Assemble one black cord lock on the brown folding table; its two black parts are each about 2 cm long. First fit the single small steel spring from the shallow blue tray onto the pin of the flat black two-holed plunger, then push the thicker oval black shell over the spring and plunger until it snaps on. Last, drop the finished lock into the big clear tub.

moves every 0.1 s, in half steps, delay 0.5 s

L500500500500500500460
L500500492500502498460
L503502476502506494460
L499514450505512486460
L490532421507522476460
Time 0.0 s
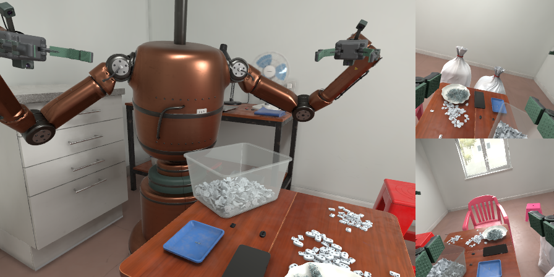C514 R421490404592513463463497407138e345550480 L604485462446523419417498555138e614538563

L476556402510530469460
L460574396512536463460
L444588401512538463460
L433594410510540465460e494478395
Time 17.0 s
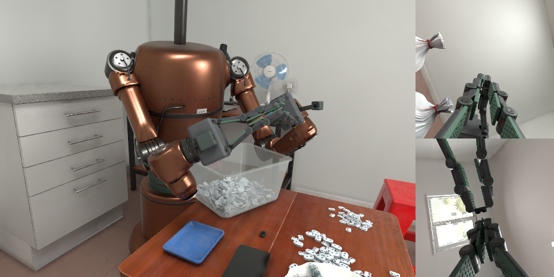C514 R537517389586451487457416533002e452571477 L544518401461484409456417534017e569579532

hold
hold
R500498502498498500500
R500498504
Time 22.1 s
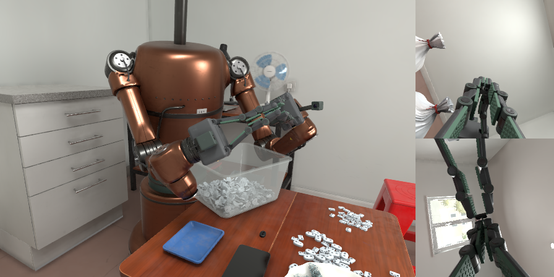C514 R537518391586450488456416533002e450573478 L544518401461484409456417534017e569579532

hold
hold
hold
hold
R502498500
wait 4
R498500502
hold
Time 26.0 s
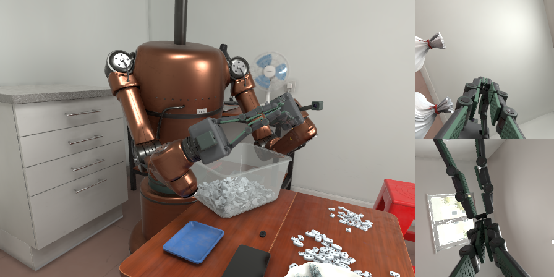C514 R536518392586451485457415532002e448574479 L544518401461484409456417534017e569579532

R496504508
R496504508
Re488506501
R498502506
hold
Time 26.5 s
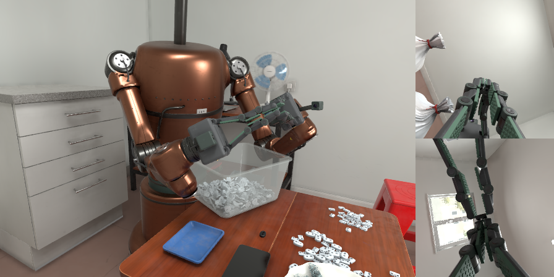C514 R536518392586451485457415532002e448574479 L544518401461484409456417534017e569579532

hold
hold
R500500502
R500498500e488500491
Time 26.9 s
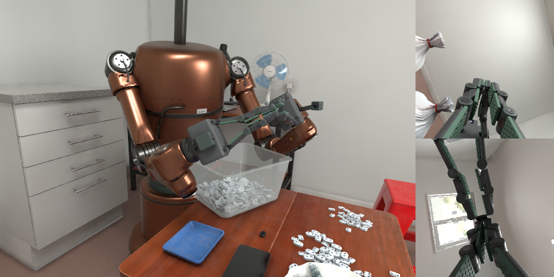C514 R536519393586451485457415532002e447575480 L543518401461484409456417534017e569579532

Re489500489
hold
hold
hold
R500500502500500500507
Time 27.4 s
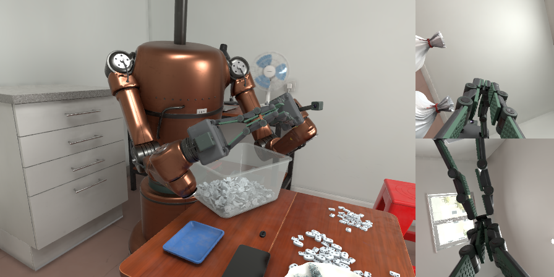C514 R536519393586451485457415532002e446575480 L543518401461484409456417534017e569579532

hold
hold
hold
R502496498
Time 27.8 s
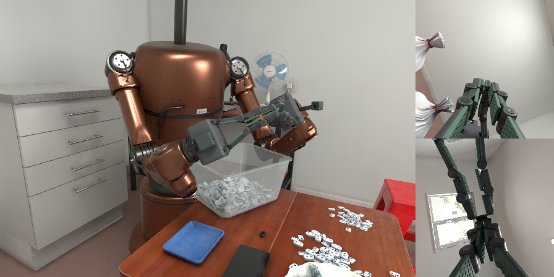C514 R536518393586451485457415532002e445575479 L543518401461484409456417534017e569579532

R504494492
R501490482
R496490472
R480494459
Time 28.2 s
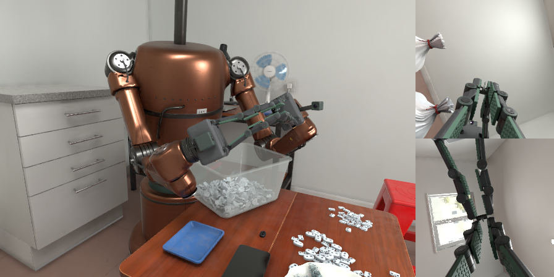C514 R536519393586451485457415532013e445575479 L544518401461484409456417534017e569579532

R461498446
R453504449494504506529 L500500502498500496500
R466506470481510515500 L500500504494504492500
R484510491466518526500 L507502512485508481500
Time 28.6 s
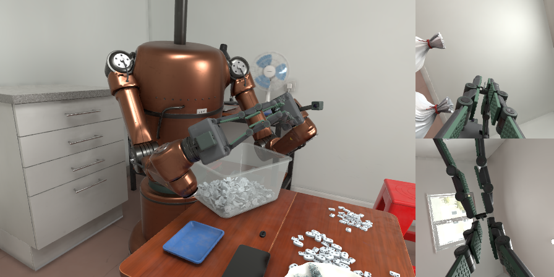C514 R536517390586451485457415532013e445574476 L544518401461484409456417534017e569579532

R496516504454522535500 L517506525476514469500e493506510
R498522506445524543500 L528510540464516458500e485510511
R500524508441522545500e447500479 L535512552457518451500e479512511
R501524510439520547500e449496475 L541514560451518449500e484510507
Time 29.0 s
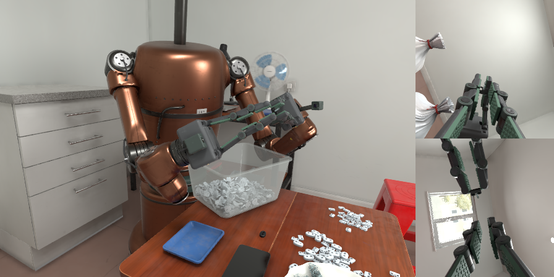C514 R530518382587453485461416536021e441572469 L544518401460484410454418535017e569578532

R503526510439516545500 L544514567447518451500
R503528510439512547500 L546516569445518453500
R503530510437508546500 L548516569443516455500
R505528510437504546500 L548516571440516457500
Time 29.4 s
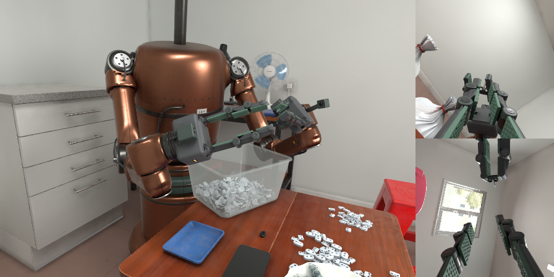C514 R529521383594470485487425565042e432573466 L548520407448479417442438553017e568580534

R505530510437500546500 L548516571438516460500
R505532510437496546500 L546516569436514462500
R505532510437492546500 L544516565434514466500
R505532510439488547500 L541516560434512468500
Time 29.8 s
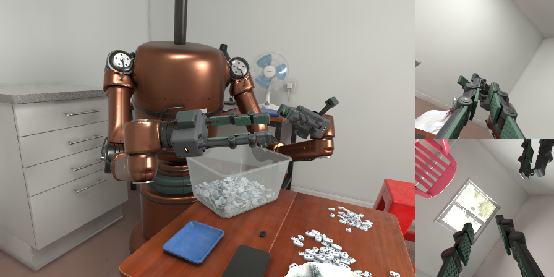C514 R530526384598491483511455589042e423571461 L556522419433472432435478573017e567580534

R507532512439484547500 L535514552437512472500
R507534512441482547500e481454455 L526510538447510479500
R507534512441478547500 L513504523463508486500
R505534510443476545500 L505502510478504493500
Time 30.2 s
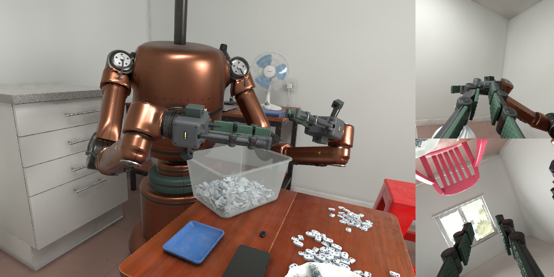C514 R531531386598510483518491598042e416567455 L563525429422466448440517578017e570578532

R505534510443472545500 L500500504490502495500
R505536512445468545500
R507536512447464545500
R507536512449460545500
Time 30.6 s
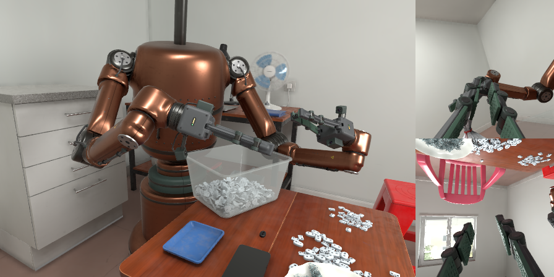C514 R533538388593534484503536593042e411557445 L570528438413463467451554568017e574574526

R507536512451458545500 L500498500
R507536512453456543500
R507536512455454544500
R507538512459450544500
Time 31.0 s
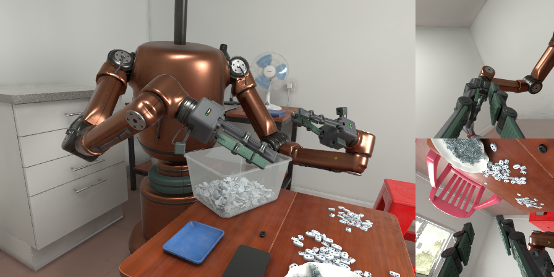C514 R534544390584553486473562573042e410548437 L570528439412463469453558566017e575574525

R507538514462448542500
R507538514464446542500
R507540514466444540500
R507540514470440540500
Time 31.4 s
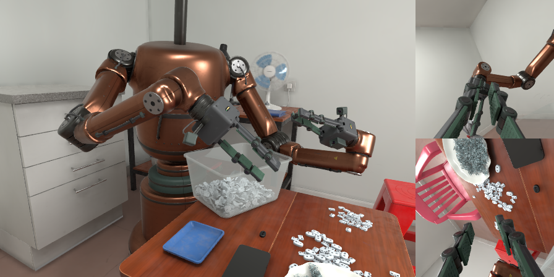C514 R535551392571570488440568541042e414537431 L570528439412463469453558566017e575573525

R507542514474438541500
R507540514476438541500
R507540514480436539500
R507542514484436537500
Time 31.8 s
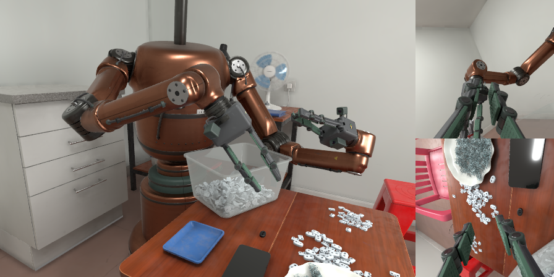C514 R537558395554584491416555502042e422528427 L570527439412463469453558566017e575573525

R507546514486434537500
R507548514490432537500
R507550516492432536500
R505552516496436534500
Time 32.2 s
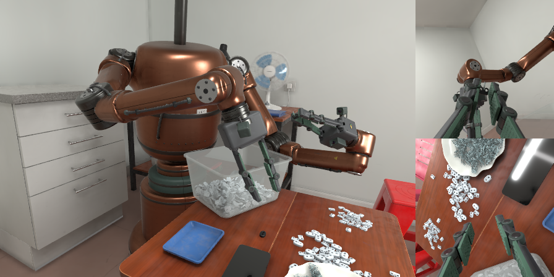C514 R538566397535594494413530462042e433520426 L570528439412463469453558566017e575573525

R503558516498442528500
R501558514501458520500
R501550512499476510500
R500536508
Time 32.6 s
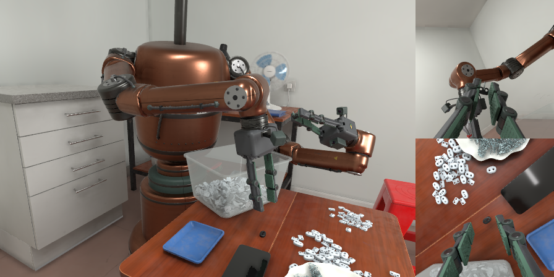C514 R539575400514599498432509427042e448514429 L570528439412463469453558566017e575573525

R500520506
hold
hold
hold
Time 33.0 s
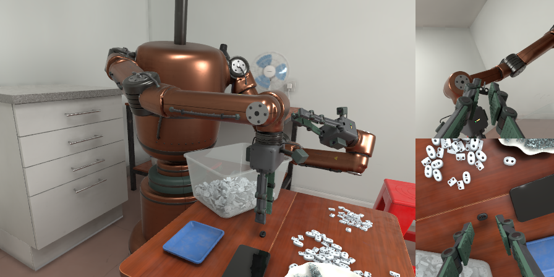C514 R540585402500600501455501411042e459514434 L570528439412463469453558566017e575573525

hold
hold
R498518502500502500491
R494534504
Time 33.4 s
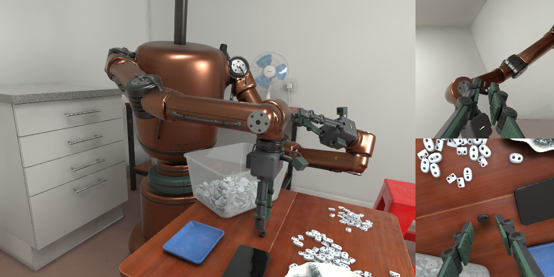C514 R540588403500600500456500410042e459515434 L570528439412463469453558566017e575573525

R494546506
R494540506
R496532506
R498522504
R498514502
hold
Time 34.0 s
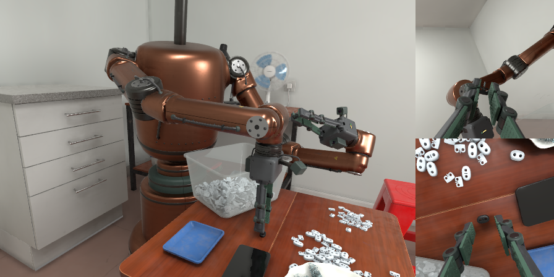C514 R539592403500600500455500411033e459517435 L570528439412463469453558566017e575573525

hold
R498504502
R498504502500500502490
R498506502500500502490
